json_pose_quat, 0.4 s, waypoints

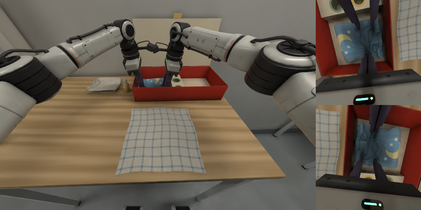R 624 -36 847, 5 18 -98, 100 2 6, 38. L 624 81 854, 7 -15 -99, -100 -4 -7, 2. Base. Head 0 43. Camera 153 0 1169, 73 0 -68, 0 -100 0
{"right": {"position": [0.624, -0.036, 0.847], "rotation": [0.043, -0.697, -0.711, -0.082], "gripper": 0.038}, "left": {"position": [0.624, 0.081, 0.854], "rotation": [0.028, 0.717, -0.692, 0.079], "gripper": 0.002}, "base": [0.000, 0.000, 0.000], "head": [-0.001, 0.749]}

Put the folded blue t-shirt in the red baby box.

{"right": {"position": [0.626, -0.036, 0.845], "gripper": 0.031}, "left": {"position": [0.624, 0.081, 0.855], "gripper": 0.000}, "head": [0.002, 0.746]}
